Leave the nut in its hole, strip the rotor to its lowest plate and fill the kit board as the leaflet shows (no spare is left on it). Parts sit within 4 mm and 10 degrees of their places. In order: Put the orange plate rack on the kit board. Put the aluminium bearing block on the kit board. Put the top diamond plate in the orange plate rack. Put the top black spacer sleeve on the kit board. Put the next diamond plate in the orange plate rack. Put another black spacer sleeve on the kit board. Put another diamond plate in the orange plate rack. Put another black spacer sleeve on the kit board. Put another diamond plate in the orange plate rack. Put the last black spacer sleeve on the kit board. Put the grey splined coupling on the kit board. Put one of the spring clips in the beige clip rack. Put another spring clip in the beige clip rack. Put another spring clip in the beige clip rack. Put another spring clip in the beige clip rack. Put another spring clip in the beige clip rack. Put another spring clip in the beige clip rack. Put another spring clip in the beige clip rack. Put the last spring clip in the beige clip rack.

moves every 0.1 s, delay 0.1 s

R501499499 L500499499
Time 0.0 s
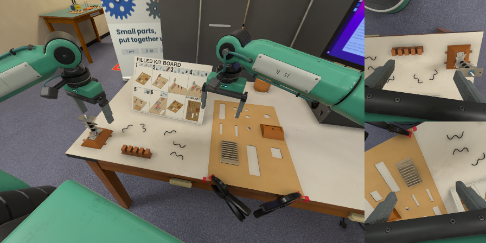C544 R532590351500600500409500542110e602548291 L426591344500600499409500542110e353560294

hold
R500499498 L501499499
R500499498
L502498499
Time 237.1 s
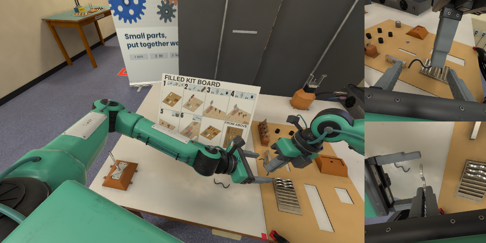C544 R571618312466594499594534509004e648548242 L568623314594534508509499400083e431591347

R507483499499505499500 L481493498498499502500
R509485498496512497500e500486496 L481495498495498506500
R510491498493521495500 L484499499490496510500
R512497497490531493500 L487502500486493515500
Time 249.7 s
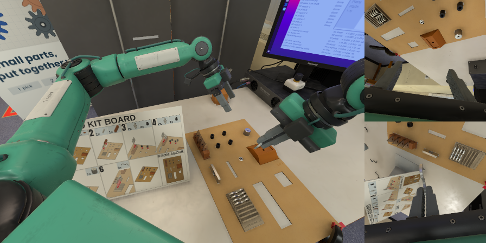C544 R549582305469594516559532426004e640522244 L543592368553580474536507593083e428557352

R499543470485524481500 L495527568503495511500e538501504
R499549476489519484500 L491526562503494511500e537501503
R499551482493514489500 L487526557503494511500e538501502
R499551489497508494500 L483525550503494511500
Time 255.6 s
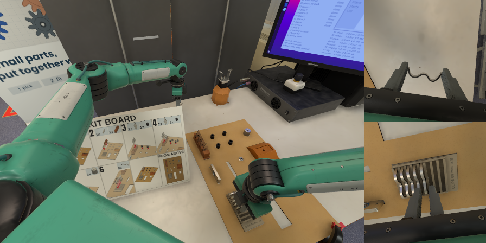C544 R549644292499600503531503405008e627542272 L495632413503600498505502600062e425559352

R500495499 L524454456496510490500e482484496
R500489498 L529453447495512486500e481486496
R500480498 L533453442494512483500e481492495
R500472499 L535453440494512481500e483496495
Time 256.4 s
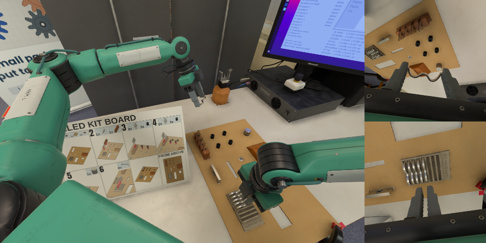C544 R549624292499600504531504405008e629529265 L521594369547586479536504593062e408554347

R497457509502496503500e506479483 L525466456494505480500e492507497
R495457519503492507500e508486482 L519476467496504485500
R491456534506485512500 L512489480497502490500
R487456548510479516516 L507500490498501495500
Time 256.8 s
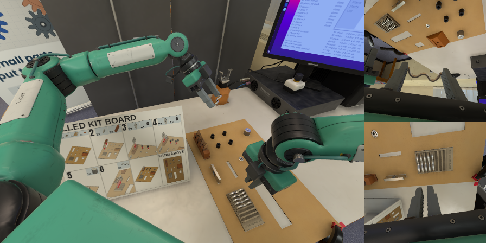C544 R546605300489599508542512410008e633523258 L529583355563572471542501591062e405556346

R484456560515475519500 L503505496
R482455567519473520500 L501504498
R482455568522473520500 L500502499
R483456565523474519500
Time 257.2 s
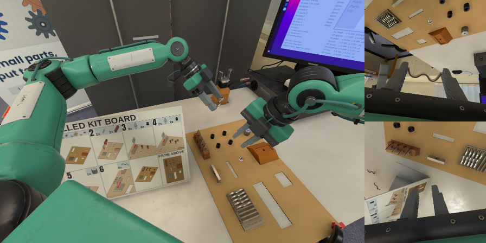C544 R539586327457588521564546438024e636533258 L529585354564571470542501591062e405557346

R486463555521479516500
R489473543518485512500
R492487527512491508500 L500499498
R496499514507496504500
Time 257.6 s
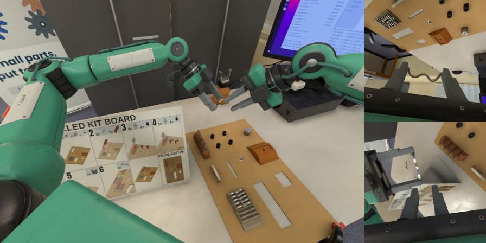C544 R535575345437573528565569468024e634544264 L529585354564571470542501591062e405557346

R498505505504499502500
R499505500e500504501
Re499500501
R500500499500500500500
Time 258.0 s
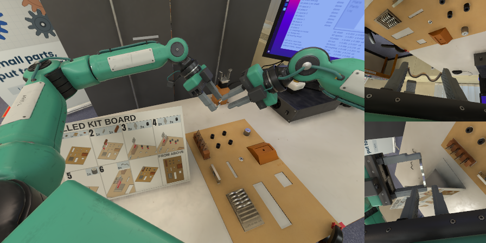C544 R534577347436571530564571471024e634545264 L529585354564571470542501591062e405557346

R500500499
hold
R500499498
R500496498e499498501 L500496499e502498501
R500491498e499493501 L500491499e502493501
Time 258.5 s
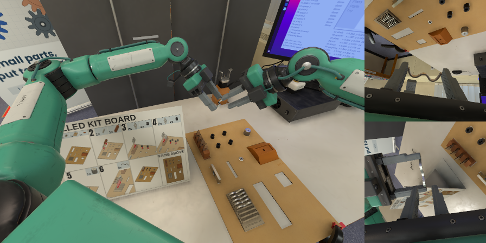C544 R534576347436571530564571471024e634545264 L529585354564571470542501591062e405557346

R500484499e499488502 L500484498e502487501
R500479499e499483502 L500479498e502482501
R500475498e499479502 L500475498e502479501
R500474498e499478501 L500474499e502478501
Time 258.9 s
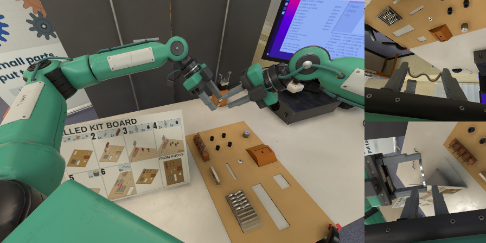C544 R534576347436571530564571471024e634544264 L529585354564571470542501591062e405556346

R500475499e499479501 L500475499e502479501
R500480499e499483502 L500480499e502482501
R500478499e499482502 L501478499e501480501
R500477498e499480501 L501477498e501478501
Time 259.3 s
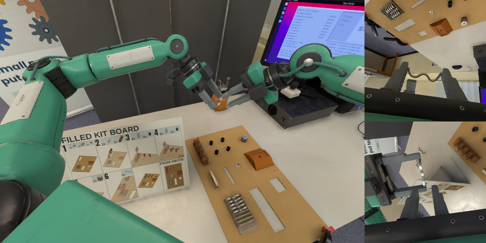C544 R534575347436571530564571471024e634543264 L529584354564571470542501591062e405556346

R501480498e499482501 L500480498e502481501
R501482498e499484501 L500482498e502485501
R500483499e499485502 L500483499e502486501
R500481499e499483502 L500481499e502482501
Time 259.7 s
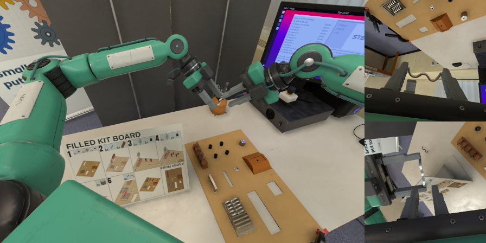C544 R534574347436571530564571471024e634543264 L529583354564571470542501591062e405555346

R500479499e499481502 L500479498e501480501
R500477498e500479501 L500477498e501478501
R500476498e499479501 L500476498e502478501
R500479498e499482501 L500479499e502481501
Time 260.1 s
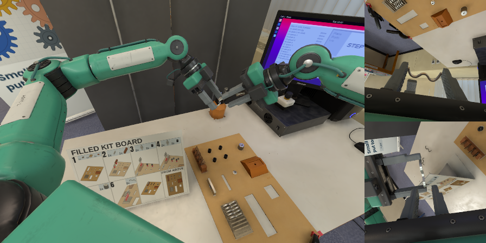C544 R534575347436571530564571471024e634543264 L529584354564571470542501591062e405556345

R500483499e499485502 L500482499e502484501
R500481499e499483502 L501481499e502482501
R500480499e500482501 L501480498e502481501
R500484498e500484501 L500484498e502482501
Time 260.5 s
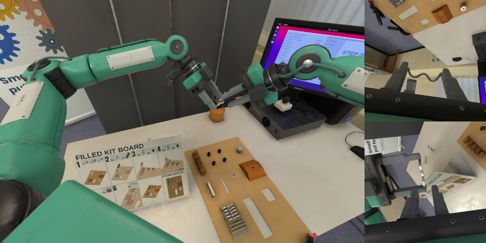C544 R534575347436571530564571471024e634543264 L529584354564571470542501591062e405556345

R500490497e500491501 L500490498e501489501
R501496498 L500496499
hold
hold
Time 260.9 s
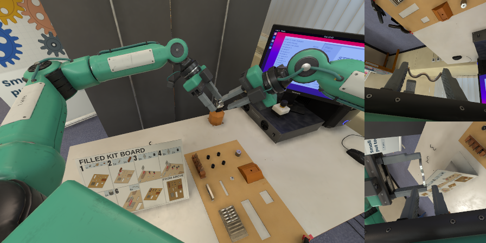C544 R534577347436571530564571471024e634546264 L529586354564571470542501591062e405558346

hold
hold
R498500500
R497502502
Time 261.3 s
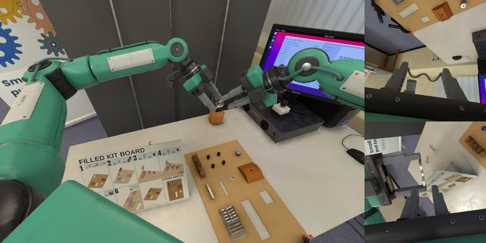C544 R534577347436571530564571471024e634545264 L529585354564571470542501591062e405558345

R495504504
R494505504
R494505504
R494505502
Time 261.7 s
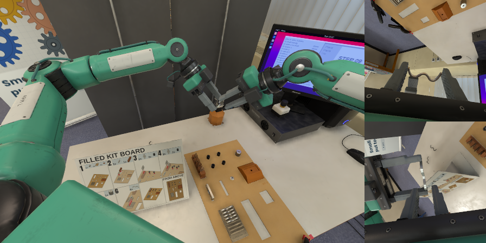C544 R532579349436571530564571471024e632546267 L529585354564571470542501591062e405557345

R495504501
R497503500
R499501499
hold
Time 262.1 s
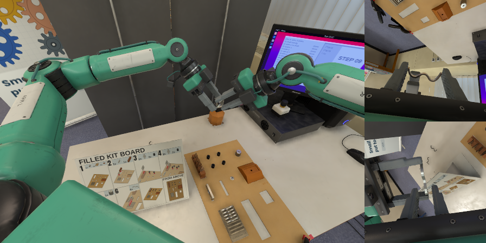C544 R530581350436571530564571471024e631547268 L529585354564571470542501591062e405558345

hold
R500499498500500499476
hold
hold
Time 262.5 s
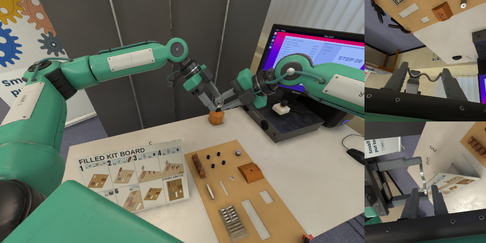C544 R530581350436571530565570471005e631547268 L529585354564571470542501591063e405558345

hold
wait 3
L500499498500500500521
hold
hold
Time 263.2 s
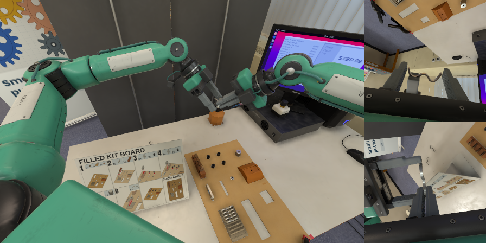C544 R530581350436571530565570471004e631547268 L529585354564571470542501591083e405558345

hold
R501498498 L500498499
R504495497 L497495500
R508491494500501500500 L493491502
R512487488498502499500 L486488505500499501500
